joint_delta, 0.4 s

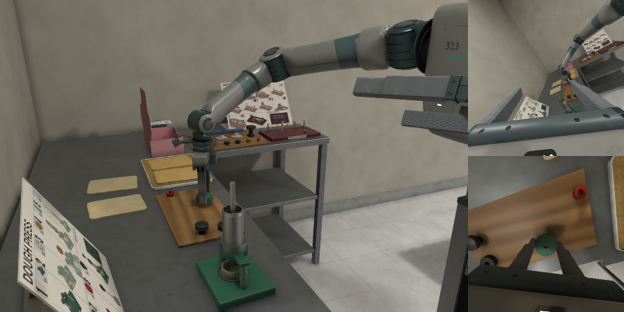R joints 72 65 -100 81 86 -62 -136, 561 -562 41, 0 0 -100, -45 -89 0, 56. L joints 24 28 11 132 -79 77 -45, 490 150 477, 28 -96 -7, -87 -22 -44, 128. Torso joints 837. Base. Camera 885 560 583, -34 -88 -33, -93 36 -1

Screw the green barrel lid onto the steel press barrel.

R582496495631477419487490 L502501500500500500502500 T499 B500500500
